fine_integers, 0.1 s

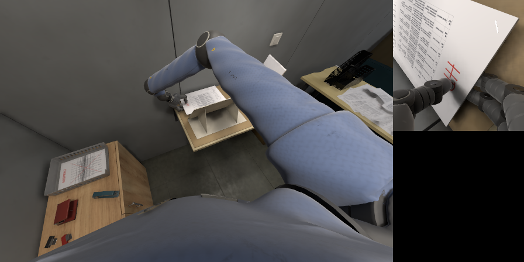R 913 24 958, 42 -48 -77, -50 59 -64, 22, tips 0 -23 176, 15 22 178, -15 22 178. Base. Head -5 56. Camera 129 -8 1732, 55 -5 -83, -9 -100 0
91286,2404,95798,-9578,25742,-9218,2221,0,-2256,17641,1517,2207,17792,-1517,2222,17790,0,0,0,-879,9786

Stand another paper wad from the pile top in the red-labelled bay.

91505,1742,95616,-9590,25708,-9286,1784,0,-1772,17641,1517,2550,17840,-1517,1730,17772,1,-1,-1,-874,9787
